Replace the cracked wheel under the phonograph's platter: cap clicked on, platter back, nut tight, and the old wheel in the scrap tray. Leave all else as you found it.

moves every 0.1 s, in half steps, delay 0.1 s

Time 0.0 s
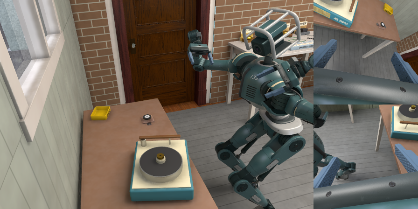C530 R556624576513553416405483474110e567656662 L604619487418553519501469595110e676646434

hold
R500496500 L500496500
R500484500e500484500 L500482500e500484500
R500466500e500466500 L500466500e500466500
R500452500e499454498 L500454500e497452499
R500446500e497448497 L500446500e495446498
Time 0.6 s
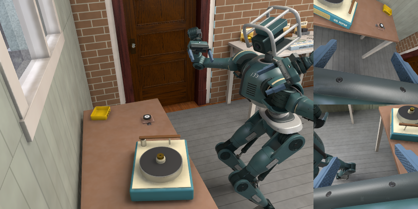C530 R556619576513552416405483474110e567652661 L604614487418553519501469595110e676642434

R500452500e497452499 L500450500e495450498
R500466500e500464500 L500464500e499464498
R500464500e500464500 L500464500e500464500
R500464500e500464500 L500464500e503464501
R500466500e500466500 L500466500e500466500
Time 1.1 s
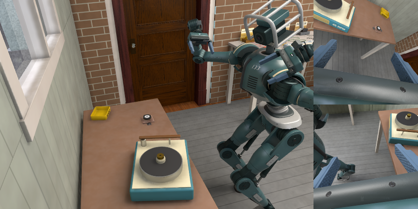C530 R556607576513553416405483474110e567641661 L604602487418553519501469595110e675630434

R500468500e500468500 L500468500e500468500
R500470500e501470502 L500470500e502468499
R500480500e504476505 L500480500e510478503
hold
hold
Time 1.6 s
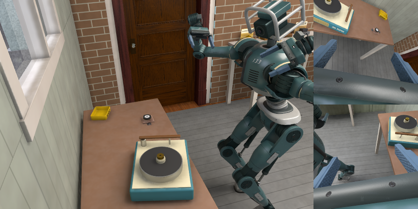C530 R556600576513553416405483474110e567632662 L604595487418553519501469595110e676622434

hold
L500500500
hold
B503501503
B511504511
B523508523
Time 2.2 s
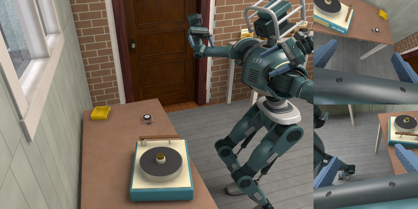C530 R556600576513553416405483474110e567632661 L604595487417553519501469595110e676622434

B535513535
B545518545
B552521553
B557523559
B560525562
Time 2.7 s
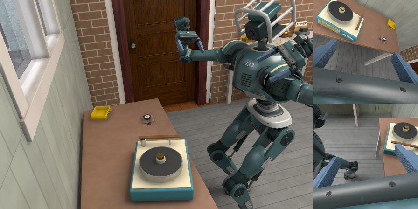C530 R537600554524552418409483462110e536632640 L597595472416553507488469594110e675622430

B560525561
B557524558
B552521554
B544518546
B536514537
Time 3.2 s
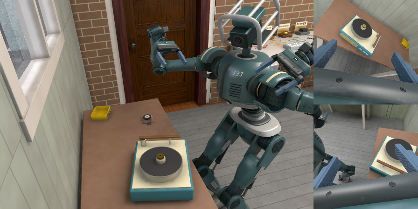C530 R512600512542553426420483443110e493632597 L589595446416553489468468589110e675622422

B525509525
B513504513
hold
hold
hold
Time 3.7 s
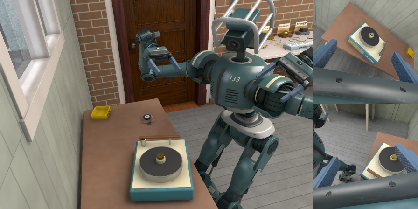C530 R506600496548553430425483436110e480632578 L587595436417553482461468586110e675622419

hold
hold
hold
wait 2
L497500499497502499500
L497498497495506498500
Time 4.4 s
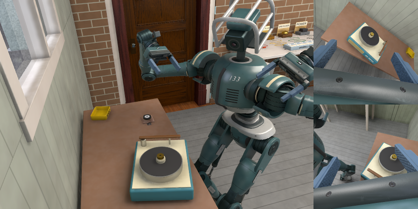C530 R506600496548553429425483437110e480632579 L588595436417553482461469586110e675622419

L494498496493512499500
L490496496490516497500
L486496493488518496500
L484496491484524493500
L479496491481528495500
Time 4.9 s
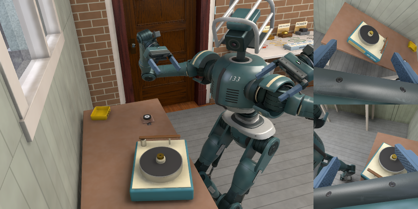C530 R506600496548553429425483437110e480632578 L585594435417554487470476592110e672622415

L476496488478532494500
L471498488476534493500
L467500487474538493500
L461502488470542495500
L456504487468544495500
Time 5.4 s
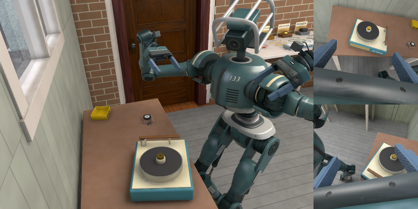C530 R506600496548553429425483437110e480632578 L579594432419558501500497600110e664620407

L452506489465548494500
L449510490464552495500
L442514491464554495500
L437518493462556496500e434488468
L434524496460558497500e433484473
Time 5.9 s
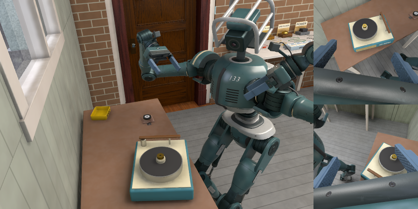C530 R506600496547553429425483437110e480632578 L566596429426565518544526586110e649618398

L432528501459560499500e437482478
L431532504459562499500e429482479
L429536507459562499500e424478483
L431544510459564499500e426482486
L432548512459566499500e425480491
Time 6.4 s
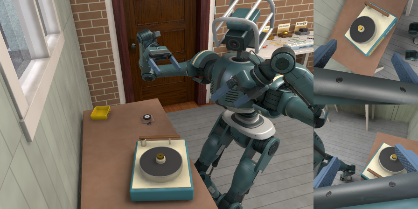C530 R506600496548553429425483437110e480632579 L547603430442576530580548536110e630613391

L435550515461566498500e423478496
L439552515462566498500e431478499
L444556516462566498500e431478504
L446558515465566499500e432478508
L450558515467564498500e435480511
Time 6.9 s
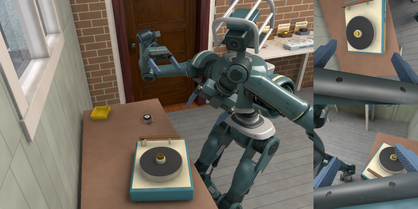C530 R506600496548553429425483437110e480632578 L531617433463588531582547466110e611607391

L458556513468562495500e439480514
L464556512470562495500e439482515
L467552509472558494500e445482518
L471550507474554493500e449484518
L474546506476550494500e454488518
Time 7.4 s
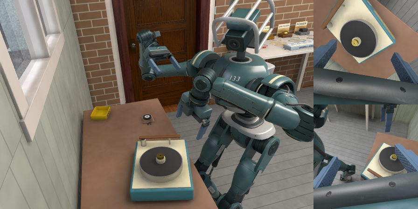C530 R506600496548553429425483437110e480632579 L520632437482596521549527417110e594602394

L478542504480546493500e460486518
L483538500482542492500e464486518
L485532500484538493500e469486519
L488526498486532493500e474488517
L490522497489528494500e477492513
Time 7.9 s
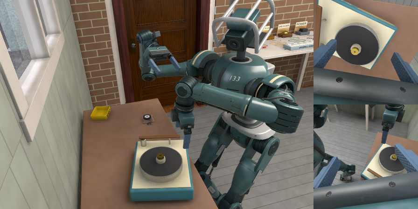C530 R506600496547553429425483437110e480632579 L514643438495600508511508401110e583598399

L492518497490522496500e482498509
L495514498492516497500e486498508
L497508499495510498500e491498506
L498504501e497496503
L500502500500502500500
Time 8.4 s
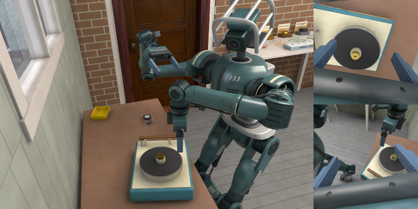C530 R506600496548553429425483437110e480632579 L512647437500600500493500400110e579597402

L500500500
hold
hold
R494510502507506497460 L488506503500500500460
R487522505516514496460 L473514507500500500460
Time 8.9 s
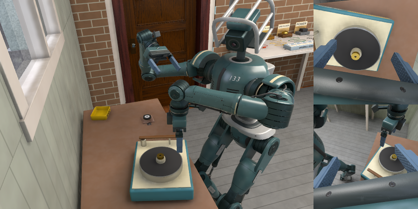C530 R506600496547553429424483437108e480632579 L512648437500600500492500400110e579597402

R473540508527526493460 L448528514500500500460
R464556512538536492460 L430540519500500500460
R462562513541544490468 L428552520500500500460
R462562513542550492500 L436558517500500500467
R462560513540552493500 L453550512
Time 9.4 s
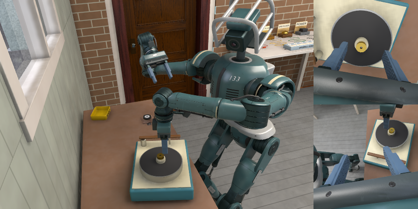C530 R498613499531570436408505461063e481630585 L497657441501600500492500400065e566601409

R465558514535554495500 L473534507
R467558513531558496500 L488518503
R468558513527560498500
R467566513525562499500
R465572514522562502500
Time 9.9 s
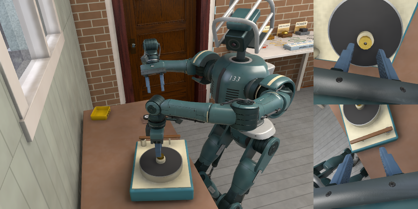C530 R489629503504587450402513515054e482626590 L492664442500600500492500400046e560606413

R467578513517564504500
R468580513514562507500
R470578512510562509500
R476572510506558509500
R483554507503544507500
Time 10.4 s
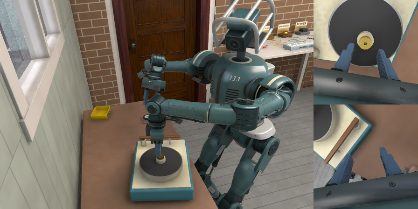C530 R481649506475592468426503567054e483629592 L492664442500600500492500400046e560606413

R489534504500528506500
R496516501500514504500
hold
R500500500
hold
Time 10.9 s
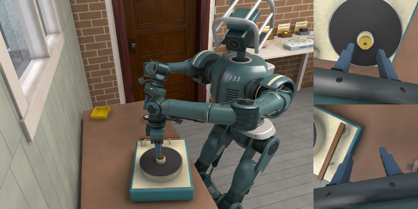C530 R479656507466590474440500580054e483632590 L492664442500600500492500400046e561606413

L500502500
L503508501500504500500
L507516501500512500500
L507526501500520500500
L505532502500522500500
L503528501500520500500
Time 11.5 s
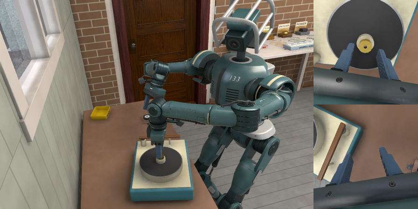C530 R479656507466590474439500580054e483632590 L493667443500600500484500401046e561607412

L500522500500516500500
L500512500
hold
hold
L500498500500500500460
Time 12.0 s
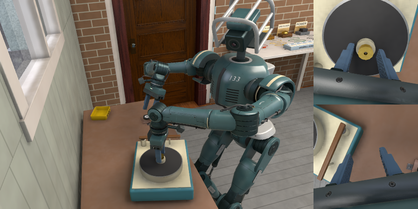C530 R479656507466590474439500580054e483632590 L493672443500600500473500404046e561610411

L500500500500500500460
L500500500500500500460
hold
hold
hold
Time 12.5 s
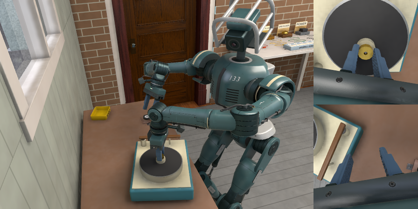C530 R479656507466590474439500580054e483632590 L493671443500600500473500404027e561610411

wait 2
L500500500500476500500
L500500500500448500500e498486505
L500500500500414500500
L500500500500388500500
L500500500500380500500
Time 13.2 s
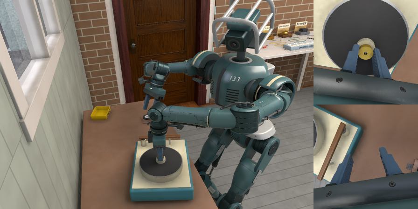C530 R479656507466590474439500580054e483632590 L493671443500600500507500400027e561608412

L500500500500378500500
L500500500500376500500
L500500500500378500500e500480506
L500500500500380500500
L502500499500378500500
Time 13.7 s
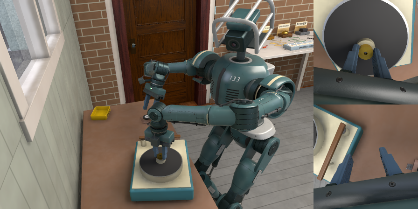C530 R479655507466590474439500580054e483632590 L493671443500600500592500462027e560605413

L502500499501378502500
L502500499501378502500
L502500499501376502500e500482506
L502500499501378502500
L502500499501378502500
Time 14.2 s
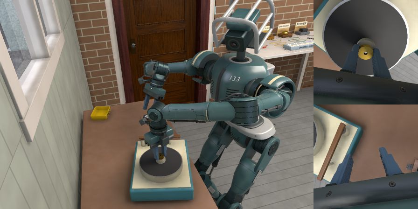C530 R479656507466590474439500580054e483632590 L493671443500600500575500566027e560601415

L502500499500378500500e503480507
L502500499500380500500
L503500501500380500500
L503500501500378500500e501476513
L503500501501376502500
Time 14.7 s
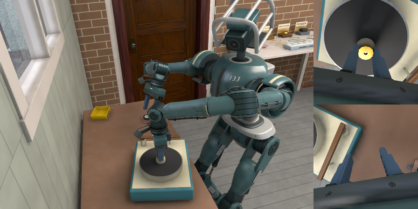C530 R479656507466590474439500580054e483632590 L493671443500600500476500597027e560596417

L503500501501378502500
L503500501503378501500
L503500501501378502500
L501500502501380502500e501488508
L501500502501378502500e503502497
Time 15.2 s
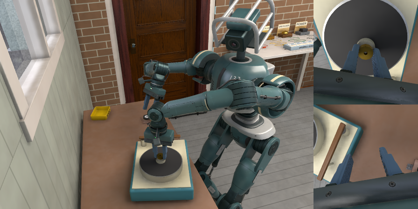C530 R479656507466590474439500580054e483632590 L493671443501600500402501520027e559591421

L501500502501380502500
L501500502501390502500
L501500502501408502500
L501500502501444502500
L501500502499484503510
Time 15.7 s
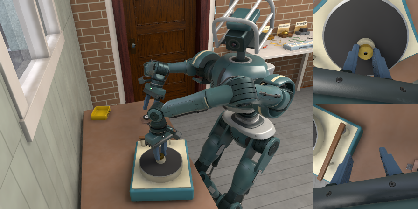C530 R479656507466590474439500580054e483632590 L493671443501600500430501428027e559589422

L501500502499526503508
L498498501500560500500
L499500498500592500500
R500500500 L499500498500612500500
L500500500500618500500
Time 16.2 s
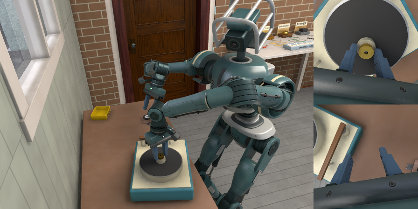C530 R479656507466590474439500580054e483632590 L493671443500600500412500453035e560590421

L500500500500620500500
L500502500498622501500
L500502500498622501500
L500500500500624500500
L500500500499622498500
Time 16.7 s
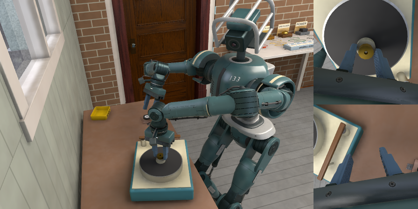C530 R479655507466590474439500580054e483632590 L493671443500600500418500557035e560597416

L500500500500620500500e500512494
L500500500500620500500
L500500500500622500500
L500502500498624501500
L500500500498624501500
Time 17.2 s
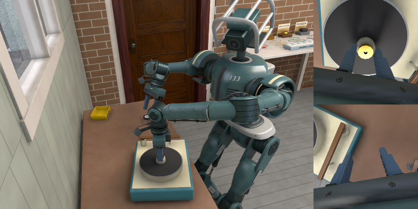C530 R479655507466590474439500580054e483632591 L493671443500600500515500599035e560601414

L500500500500622500500
L500500500500622500500
L500500500500622500500e501508497
L500500500500622500500
L500500500499622498500
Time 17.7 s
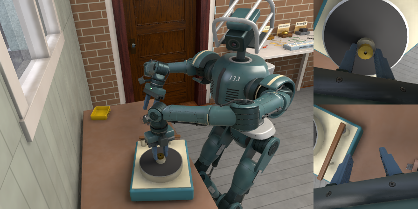C530 R479656507466590474439500580054e483632591 L493671443500600500596500530035e561606412

L500500500497624499500
L501500502500622500500
L502500499500622500500
L500500500500622500500e501506497
L500502500500622500500
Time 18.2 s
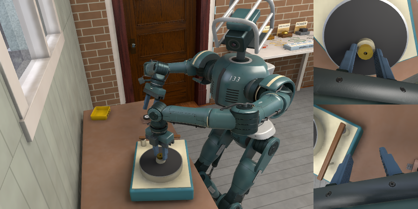C530 R479655507466590474439500580054e483632590 L493671443500600500568500427035e561609411

L500500500500620500500
L500500500500606500500
L500500500498588501500
L500500500498552501500
L500500500500520500500
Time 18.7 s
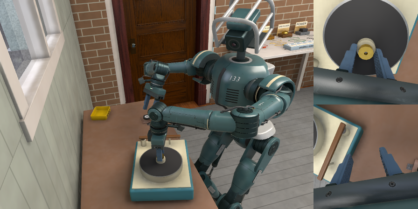C530 R479655507466590474439500580054e483632590 L493671443500600500476500403035e561611411

hold
hold
L500500500500474500465
L500500500500446500500
L500500500500414500500e501490502
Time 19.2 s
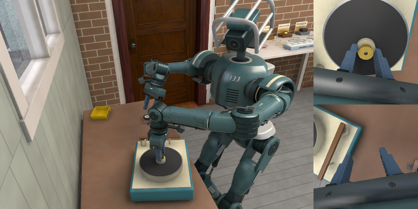C530 R479655507466590474439500580054e483632590 L493671443500600500474500404029e561612411

L500500500500392500500
L500500500500380500500
L500500500502376499500e498484505
L500500500502378499500
L500500500500376500500
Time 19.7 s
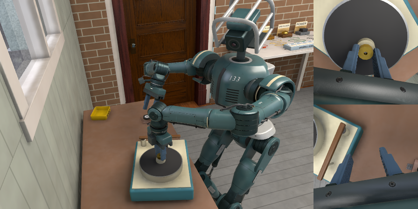C530 R479655507466590474439500580054e483632590 L493671443500600500563500422028e561609412

L500500500501378502500
L502500499501376502500
L502500499501376502500
L502500499501376502500e501482504
L502500499501378502500
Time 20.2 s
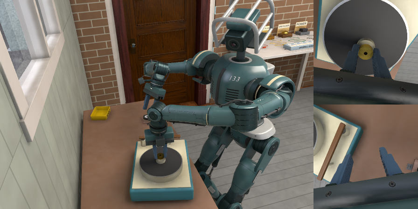C530 R479656507466590474439500580054e483632590 L493671443501600500597499524028e560606413

L502500499501378502500
L502500499501378502500
L502500499501376502500
L502500499501376502500e502480506
L503500501500376500500
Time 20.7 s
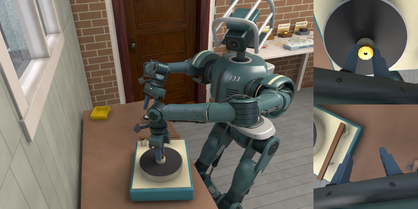C530 R479656507466590474439500580054e483632590 L493671443501600500522500598028e560602414

L503500501500378500500
L503500501500378500500
L503500501500378500500
L503500501500376500500e499474513
L503500501500378500500
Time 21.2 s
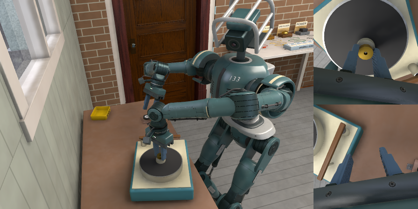C530 R479656507466590474439500580054e483632590 L493671443500600500421500561028e560598416

L501500502500378500500
L501500502500380500500
L501500502501380502500
L501500502501388502500
L501500502501406502500
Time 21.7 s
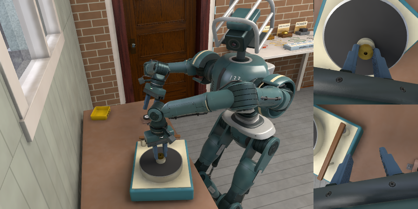C530 R479656507466590474439500580054e483632590 L493671443501600500410500457028e560592420

L501500502501444502500
L501500502501484502510
L501500502500526500507
L498500501500560500500
L497500499500592500500e503512490
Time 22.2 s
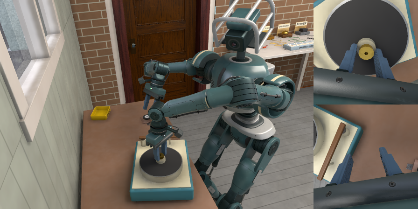C530 R479655507466590474439500580054e483632591 L493671443501600500431501427035e560590421

L499500498501612502500
L502500499498620501500
L500500500498622501500
L500500500500622500500
L500500500500622500500
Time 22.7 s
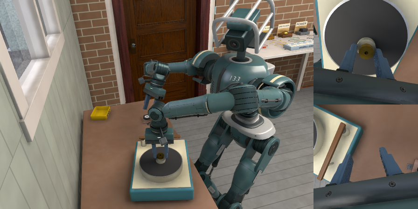C530 R479655507466590474439500580054e483632590 L493671443500600500401500517035e560594418

L500500500500622500500
L500500500500622500500
L500500500500622500500
L500500500498622501500e500510496
L500502500498622501500
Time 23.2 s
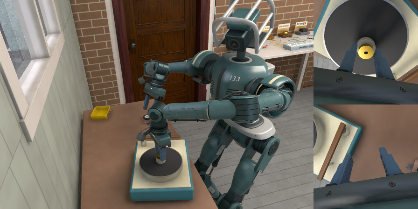C530 R479655507466590474439500580054e483632590 L493671443500600500471500596035e561601414

L500500500500622500500
L500500500499622498500
L500500500500622500500
L500500500500622500500
L500500500500622500500e502512495
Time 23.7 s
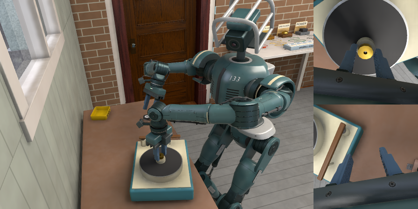C530 R479655507466590474439500580054e483632590 L493671443500600500574500568035e561605413

L500500500498622501500
L500500500498622501500
L500502500500622500500
L500502500499620498500e501510497
L500500500499622498500
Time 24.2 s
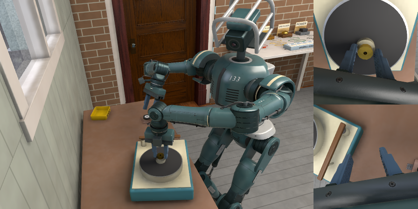C530 R479655507466590474439500580054e483632590 L493671443500600500593500464035e561608412

L500500500500624500500
L500500500500622500500
L500500500500620500500e498502501
L500500500500608500500
L500500500498588501500
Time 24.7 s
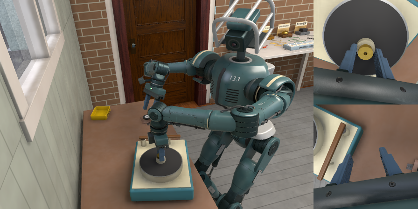C530 R479655507466590474439500580054e483632590 L493671443500600500509500400035e561610411

L500500500498552501500
L500500500500520500500
hold
hold
L500500500500474500465
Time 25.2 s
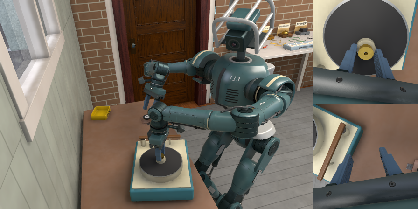C530 R479655507466590474439500580054e483632590 L493671443500600500467500405035e561611411

L500500500500446500500
L500500500500414500500
L500500500500392500500
L500500500500380500500
L500500500500378500500e500484504
